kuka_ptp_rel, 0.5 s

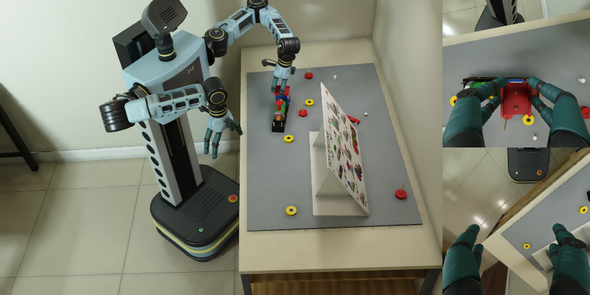R joints 136 35 -114 100 -54 89 147, 433 -130 1075, 0 0 -100, 0 100 0, 112, tips 19 -66 131, 19 66 131, -19 66 131, -19 -66 131. L joints 78 97 -78 130 -77 96 152, 290 346 909, -22 -11 -97, -48 88 1, 31, tips 19 26 130, 19 -22 129, -19 -33 131, -19 33 131. Torso joints 632. Base. Camera 1274 -860 2213, -53 45 -72, 74 66 -13

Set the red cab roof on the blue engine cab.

L: GRIP(60.6)
L: SET_thumb({thumb_x 0.0, thumb_y 7.6, thumb_z 0.4})
L: SET_index({index_x 0.0, index_y -9.4, index_z 0.5})
L: SET_middle({middle_x 0.0, middle_y -11.0, middle_z 0.7})
L: SET_ring({ring_x 0.0, ring_y 11.5, ring_z 0.7})
